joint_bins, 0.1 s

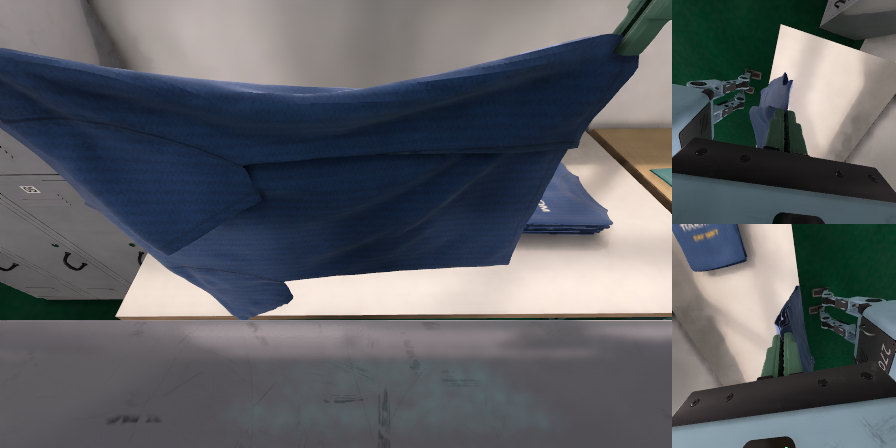R joints 147 48 -102 96 -56 109 139, 383 -277 1347, 3 1 -100, -100 -3 -3, 3. L joints 147 58 -100 99 -59 115 -43, 359 345 1346, 2 -1 -100, 100 4 2, 4. Torso joints 514. Base. Head 0 52. Camera 97 -1 1432, 61 0 -79, 0 -100 0

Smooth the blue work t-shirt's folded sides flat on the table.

127 127 127 126 127 128 126 3 127 126 128 126 127 127 127 5 128 128 128 128 128 128
